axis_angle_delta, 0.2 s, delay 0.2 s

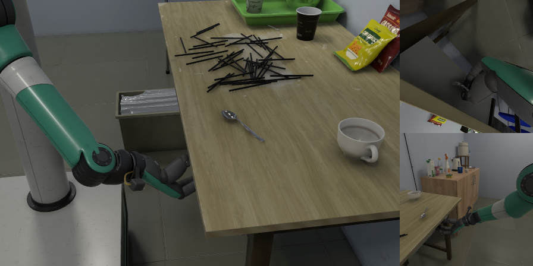R 218 469 663, -35 91 21, -7 20 -98, 12, tips 22 43 154, 30 74 155, 6 76 154. Camera 965 336 1255, -82 12 -56, 15 99 0

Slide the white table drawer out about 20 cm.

gripper: 0.0; thumb: 0.1 1.3 -0.3; index: 0.0 -0.9 -0.2; middle: 0.0 -0.5 0.0
